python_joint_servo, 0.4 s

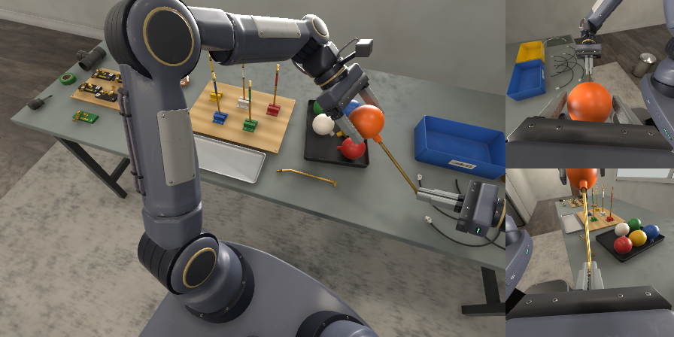R joints 19 31 -9 100 49 75 44, 457 -198 165, 11 90 -43, 99 -12 0, 3. L joints -5 30 8 86 34 67 76, 480 -8 288, -11 -82 -57, -98 19 -8, 86. Torso joints 465. Camera 33 33 690, 47 26 -85, 49 -87 0
right.servo_j([0.327, 0.545, -0.158, 1.740, 0.854, 1.302, 0.768])
right.gripper.move(0.003)
left.servo_j([-0.088, 0.531, 0.147, 1.500, 0.599, 1.169, 1.319])
left.gripper.move(0.086)
torso.move(0.465)

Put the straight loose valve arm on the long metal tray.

right.servo_j([0.329, 0.546, -0.157, 1.740, 0.856, 1.305, 0.767])
right.gripper.move(0.000)
left.servo_j([-0.198, 0.526, -0.012, 1.502, 0.680, 1.203, 2.152])
